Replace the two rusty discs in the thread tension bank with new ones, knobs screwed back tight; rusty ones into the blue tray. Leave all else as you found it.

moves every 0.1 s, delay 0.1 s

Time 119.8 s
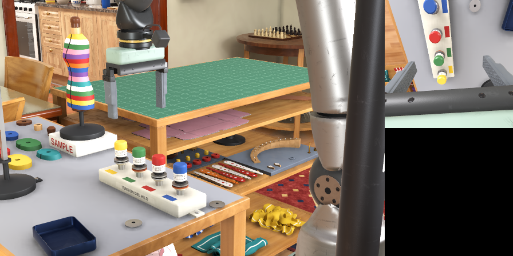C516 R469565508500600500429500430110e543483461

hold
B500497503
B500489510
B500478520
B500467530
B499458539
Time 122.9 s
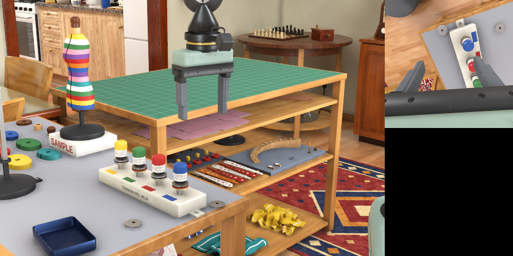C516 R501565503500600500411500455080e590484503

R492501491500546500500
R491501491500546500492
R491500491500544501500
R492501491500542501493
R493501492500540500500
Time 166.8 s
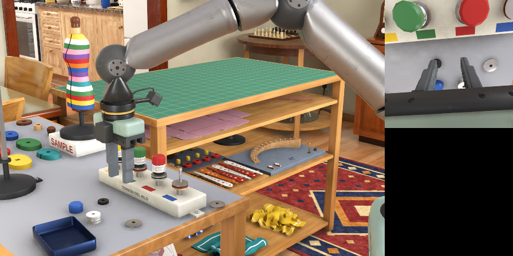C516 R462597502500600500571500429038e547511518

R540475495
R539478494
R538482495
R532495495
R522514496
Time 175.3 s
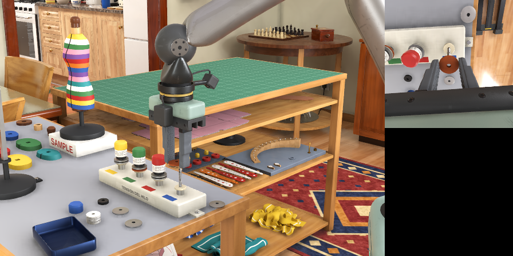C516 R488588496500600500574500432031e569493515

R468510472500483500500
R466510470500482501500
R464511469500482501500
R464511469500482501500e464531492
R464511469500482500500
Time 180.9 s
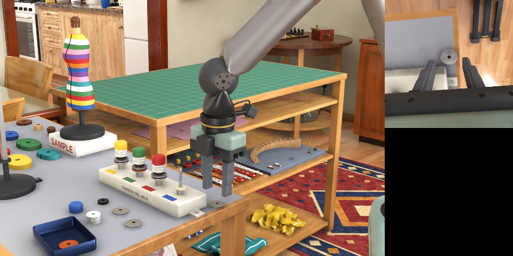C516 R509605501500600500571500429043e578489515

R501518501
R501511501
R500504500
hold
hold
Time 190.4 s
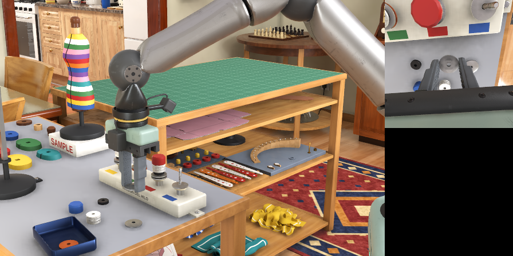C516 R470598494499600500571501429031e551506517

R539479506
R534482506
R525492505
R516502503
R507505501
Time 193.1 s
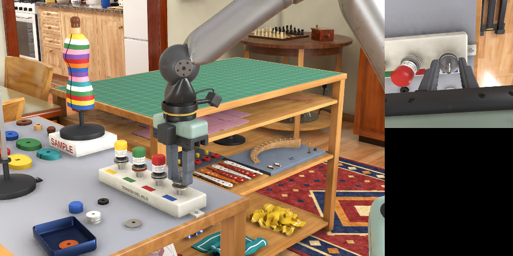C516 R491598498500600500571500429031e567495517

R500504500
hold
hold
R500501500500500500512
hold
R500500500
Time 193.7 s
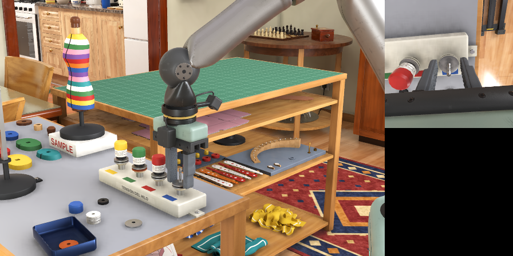C516 R491599498500600500571500429043e567495517

R500496500
R500490500
R500483500
R500476500
R494472501
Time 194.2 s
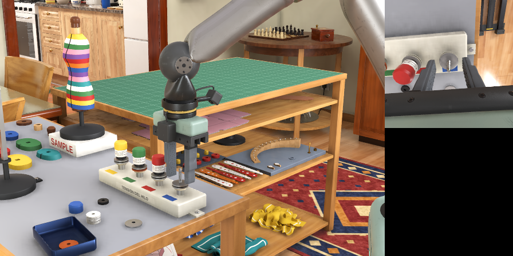C516 R491595498500600500571500429043e569494517

R487473502500500500497
R477486503
R468502504500500499497
R460512506
R456516507
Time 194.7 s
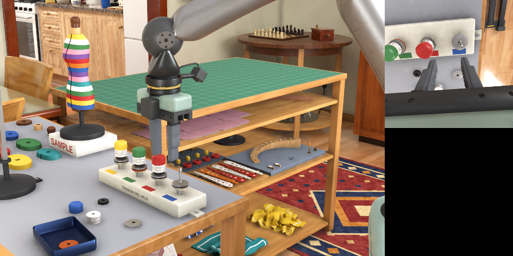C516 R481586499500600500571500429039e564497517

R454518507
R454518506500500501496
R460518506
R467519505
R478519503
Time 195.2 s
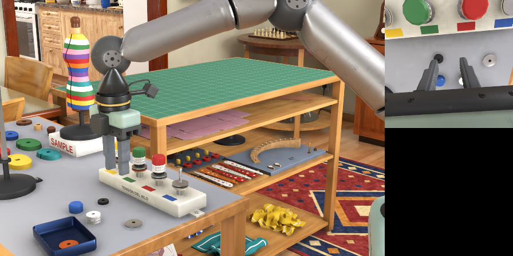C516 R457595502501600500571499429035e543515518

R489518501
R496512501
hold
hold
hold
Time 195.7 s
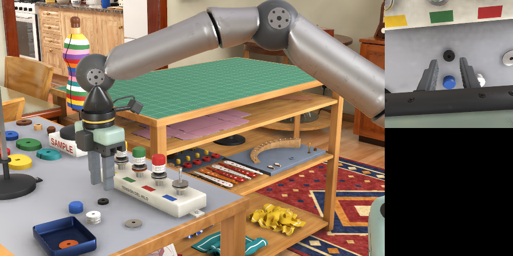C516 R450603503500600500571500429035e537522517

R500509500
R500517500
R500520500
R500518499
R500512500
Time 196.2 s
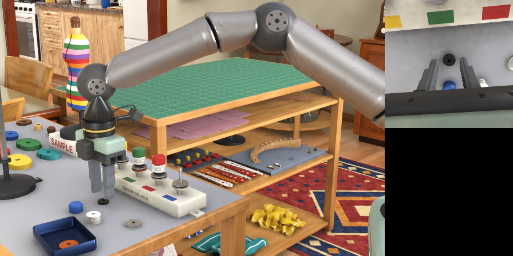C516 R450608503500600500571500429035e536524518

R500504500
hold
R500500500e500501504
R500500500500500500465
hold
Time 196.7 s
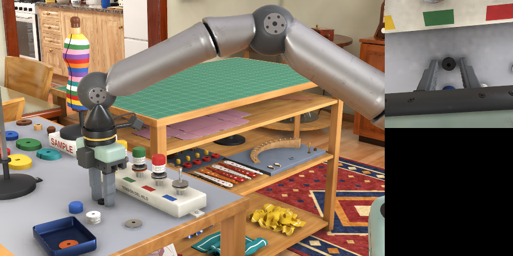C516 R450612503500600500571500429035e535525518

hold
hold
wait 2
R500497500
R500492500
R503481500
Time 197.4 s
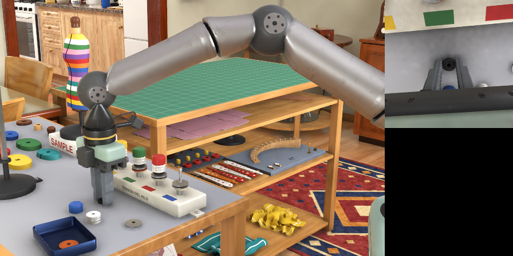C516 R451611503500600500571500429022e535525519

R508471499
R520466497
R532467495
R540471494
R544476494
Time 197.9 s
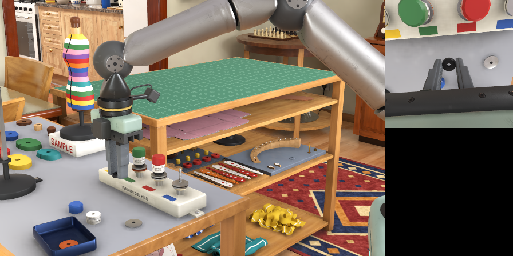C516 R461595502499600500571501429022e545513519

R545478494
R545479494
R541484494
R536490495
R525504496
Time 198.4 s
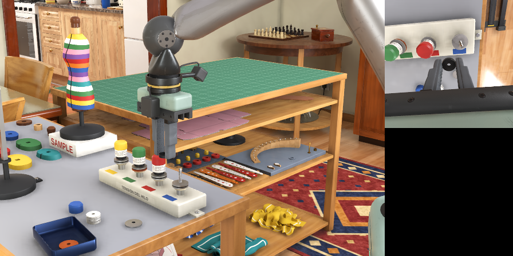C516 R485584499499600500571501429022e567495517

R515516498
R506515500
R502507500
hold
hold
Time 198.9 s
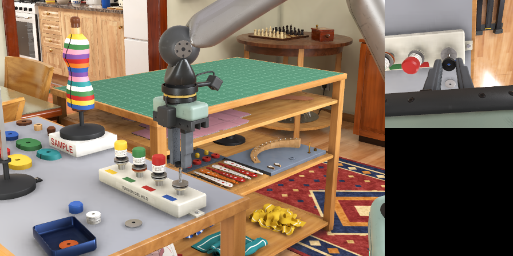C516 R491589498500600500571500429022e571492516

hold
R499501500
R499502500
R500503500
R500504500
R500505500
R500506500
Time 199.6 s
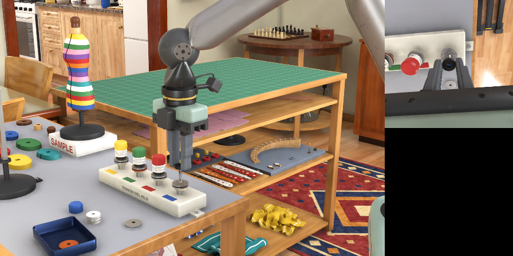C516 R491590498500600500571500429022e570493516

R500506499
R500506500
R500506500
R500505500
R500505500
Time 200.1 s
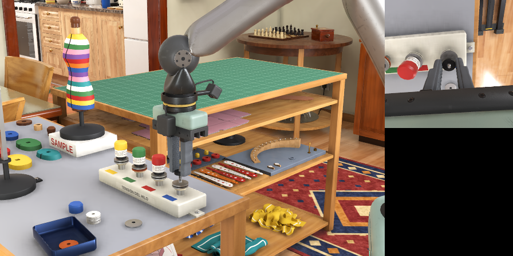C516 R491594498500600500571500429022e569493516

R500505500
R500506500
R500506500
R500506500
hold
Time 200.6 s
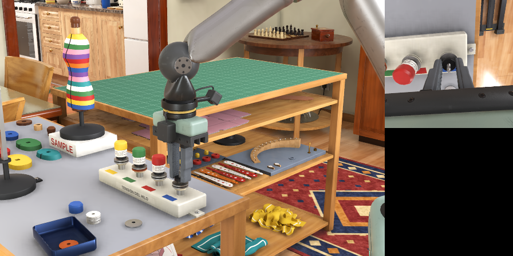C516 R491597498500600500571500429022e568494517

hold
R500500501
hold
R500500500500500500513
hold
hold
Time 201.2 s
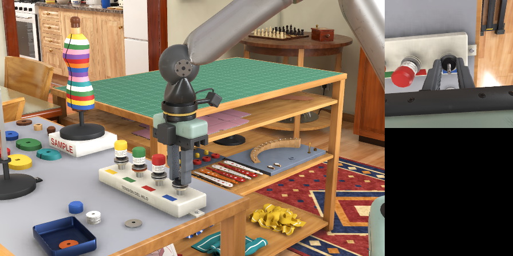C516 R491598498500600500571500429035e567494517

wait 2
R500497500
R500492500
R500485500
R500480500
R496481498
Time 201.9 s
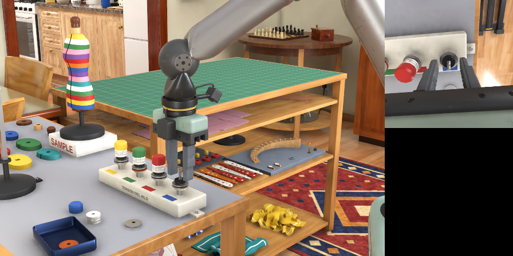C516 R491594498500600500571500429035e569493516

R489487496
R478498492
R468507488500500500503e470519504
R460512485
R456513483
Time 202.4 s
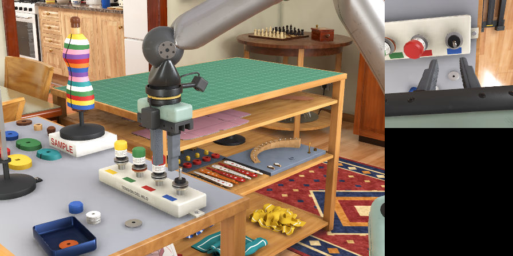C516 R482590495500600500571500429037e563497516

R454514482
R454515483
R458513484
R464512486
R475512491
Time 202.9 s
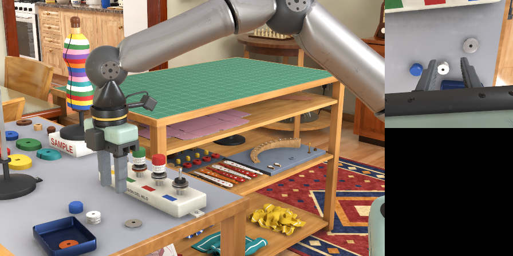C516 R457597485501600500571499429038e541516511

R486514495
R493510498
hold
hold
hold
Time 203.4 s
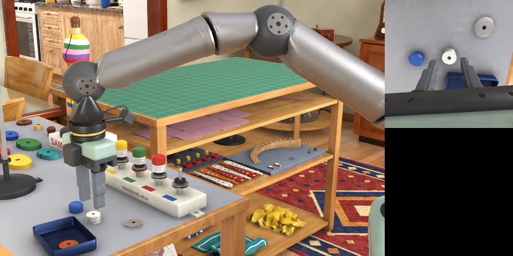C516 R450603482500600500571500429038e534524507

hold
R501509500
R501517500
R500520500
R500518500
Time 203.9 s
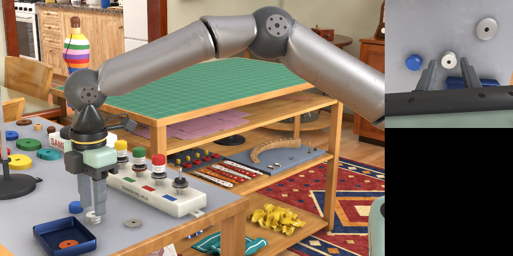C516 R450607482500600500571500429038e534525508

R500512499
hold
R500500500
R500500500500500500462
hold
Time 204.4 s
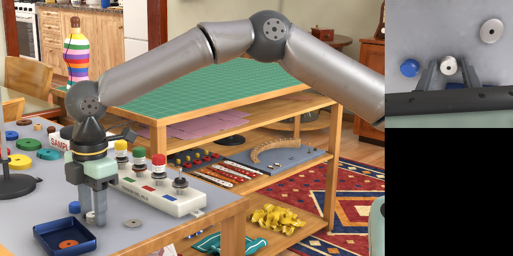C516 R450611482500600500571500429035e533527508

hold
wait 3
R500497500
R501493501
R506487502
R513482505
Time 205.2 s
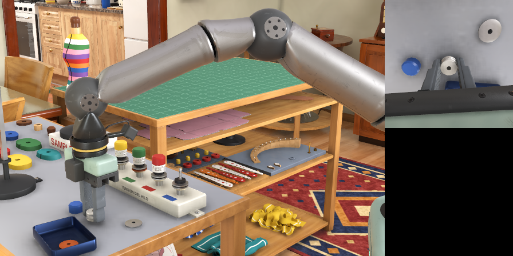C516 R450609482500600500571500429026e533526508

R524480509
R534480513
R540479515
R542478516
R543477516
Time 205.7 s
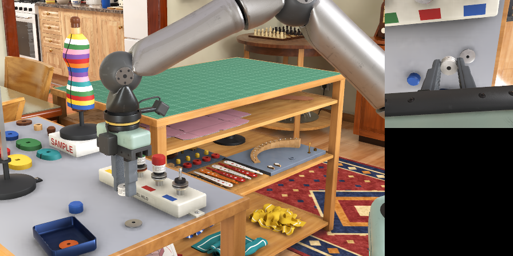C516 R467598489499600500571501429026e546510513

R542477516e540471509
R539479515
R534483513
R525492510
R516502507
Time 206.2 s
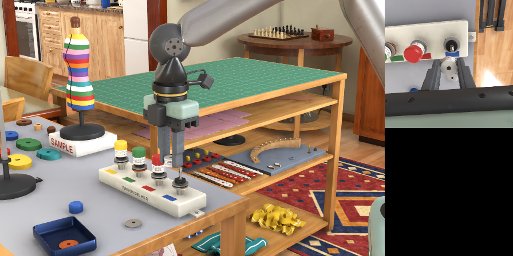C516 R488587497499600500571501429026e568494516

R508505503
R502503500
R500502500
hold
hold
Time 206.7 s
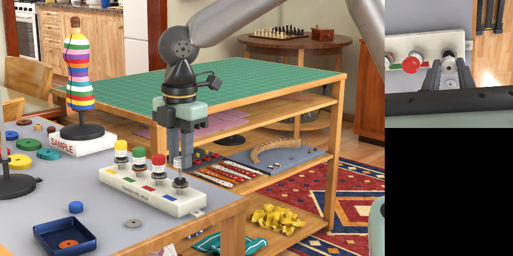C516 R491589498500600500571500429026e571493517

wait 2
R499502500
R499504500
R500505500
R500505500
R500505500
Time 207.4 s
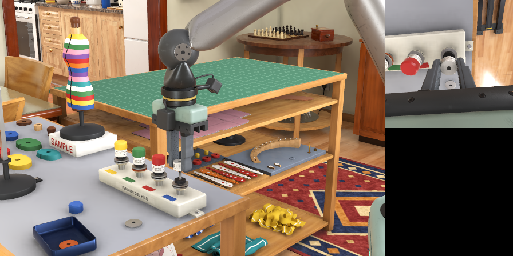C516 R491591498500600500571500429026e570493517

R500506500
R500506500
R500505500
R500505500
R500506500
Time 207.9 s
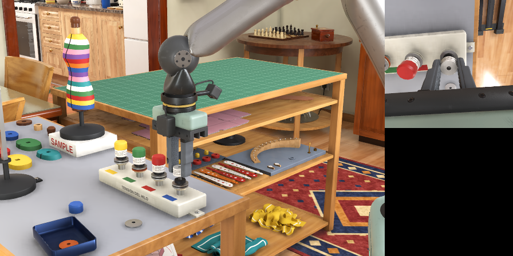C516 R491594498500600500571500429026e569494517

R500506500
R500505500
hold
hold
R500500500500500500513
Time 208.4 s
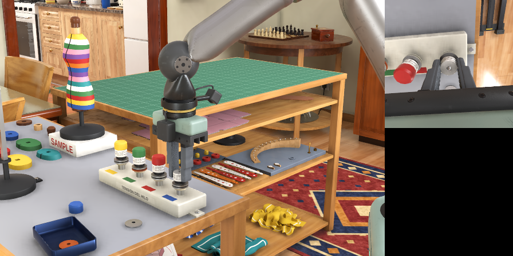C516 R491596498500600500571500429026e568494517

hold
hold
R500493500
R500481500
R496478500500498500500
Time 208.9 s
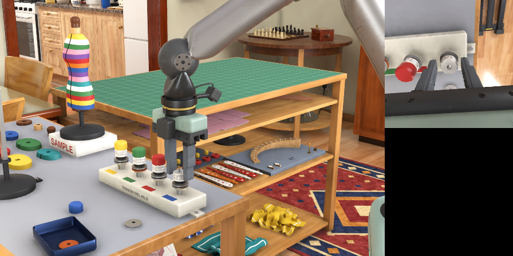C516 R491594498500600500571500429039e568494517

R490485499500494500500
R480495498500487500500
R469503497500481500500
R461509497500476500500
R456511497500473500500
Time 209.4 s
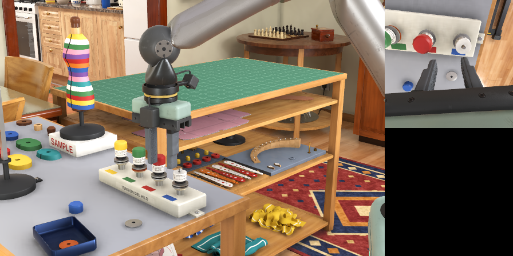C516 R480589497500600500585500448039e564497518

R453511497500471500500
R452512496500470500500
R452512496500471501500
R452512496500471501500
R456511496500473501500
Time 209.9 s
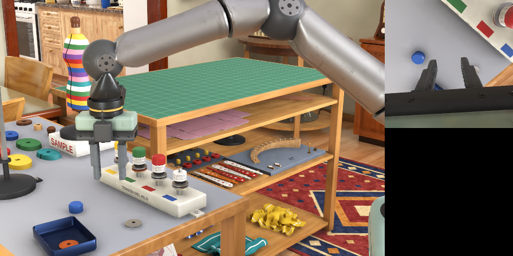C516 R454596495501600500600499501039e541518520

R463510496500477501500
R474510498500484501500
R485512499500491501500
R494509500
R498504500
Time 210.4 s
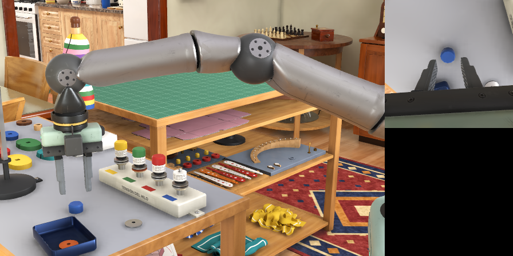C516 R439602493500600499594500533039e527538512

hold
hold
R500501500
R500508500
R500516500
R500520500
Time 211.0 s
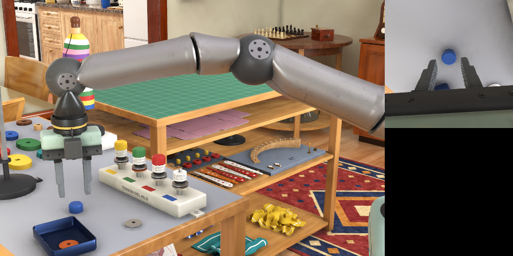C516 R439604493500600500595500533039e527539512

R500518500
R499511500
R500505500
hold
hold
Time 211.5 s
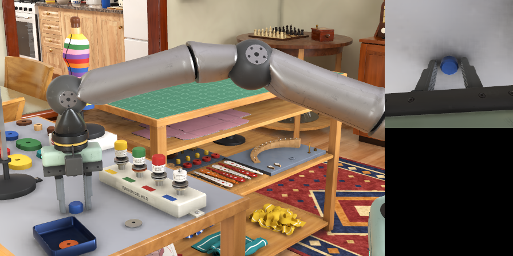C516 R438611493500600500595500533039e526541513

hold
R500500500500499500461
hold
hold
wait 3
R500497500
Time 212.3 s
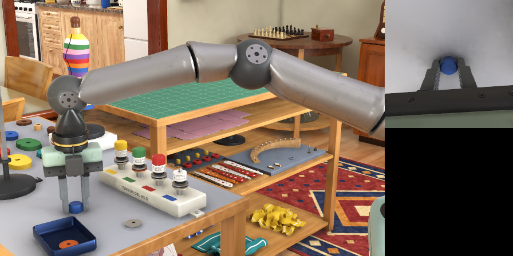C516 R439611493500600500594500533028e526541513

R501493500
R506487500500497500500
R513483501500492500500
R523481502500485500500e517472519
R534483502500479500500e524466525
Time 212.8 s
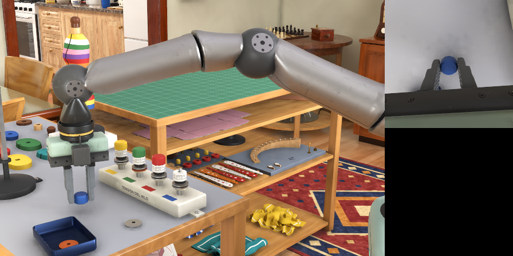C516 R443605493500600500591500542028e529536515

R541483504500475500500
R544482504500473499500
R545481503500473499500
R545481503500473499500
R545481504500472499500
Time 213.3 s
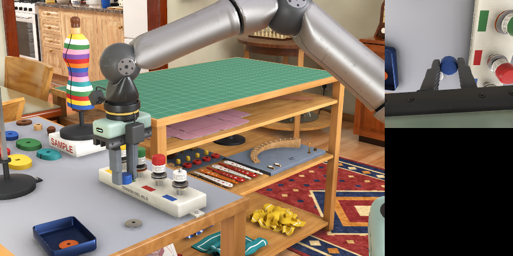C516 R466595496499600500560500580028e545516528

R544481504500472499500
R540482503500475499500
R535486502499478499500
R525495502499484499500e520491510
R516503502500490499500e510497508
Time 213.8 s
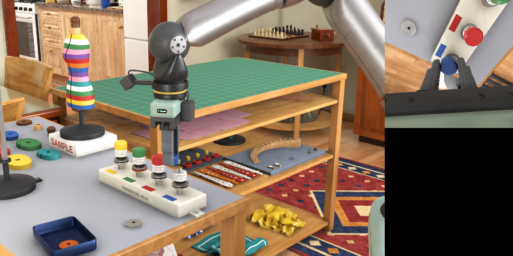C516 R488587498500600500517500598028e565502535

R507506500
R502504499500499500500
hold
hold
hold
R500502500
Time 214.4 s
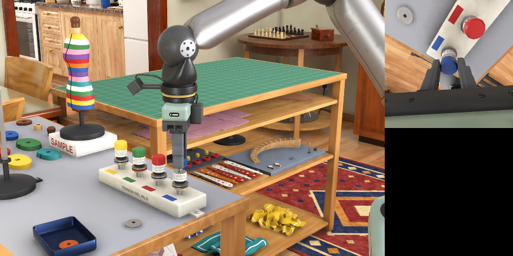C516 R491589498500600500511500599028e567502537

R500503500
R500504500
R500504500
R500504500
R500503500
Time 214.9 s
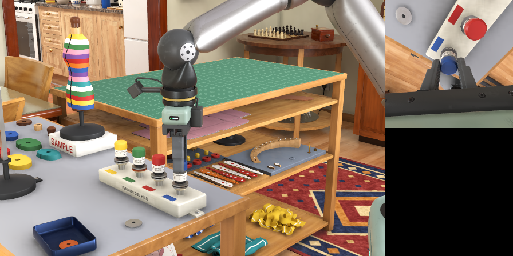C516 R491591498500600500511500599028e566502537

hold
hold
R500501500500523500500
R500502500500546500500
R500502500500554500500
R500501500500554500500
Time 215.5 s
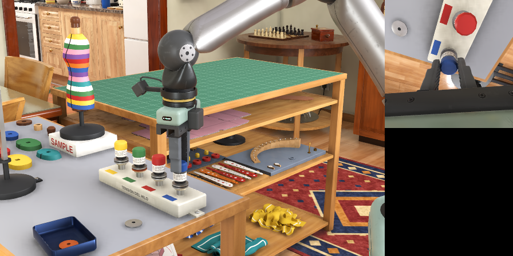C516 R491591498500600500544500590028e567500534

R500501500500554500500
R500501500500555500500
R499501500500555500500
R499501500500554500500
R499501500500554500500
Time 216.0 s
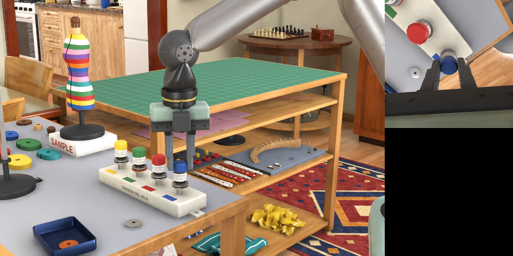C516 R491591498500600500600500506028e569495523

R499501500500554500500e501497488
R499501500501554500500
R499501500500554500500
R499501500500554500500
R499501500500554500500
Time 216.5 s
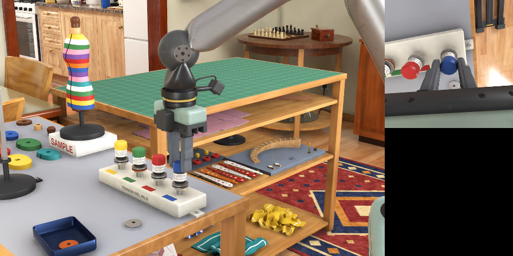C516 R491591498500600500556500417028e570493515

R499501500500555500500
R499501500500555500500
R499501500500554500500
R499501500500554500500
R499501500500554500500
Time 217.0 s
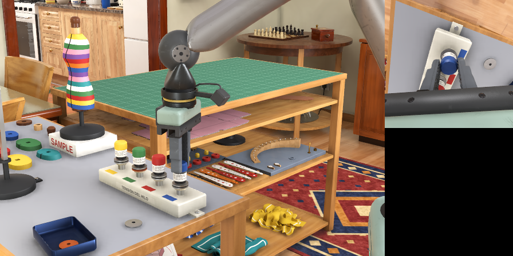C516 R491591498500600500456500410028e571492509

R499501500500554500500e499499494
R499501501500554500500
R499501501500554500500
R499501501500554500500
R499501501500555500500
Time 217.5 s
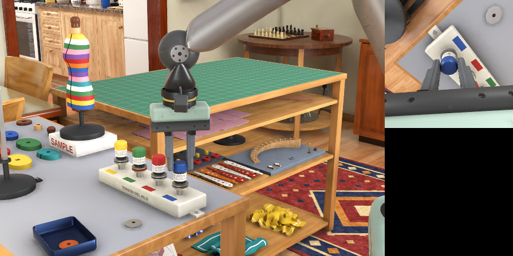C516 R491591498500600500400500493028e571491504

R499501501500555500500
R499501501500554500500
R500501500500554500500
R500501500500550500500
R500501500500531500500
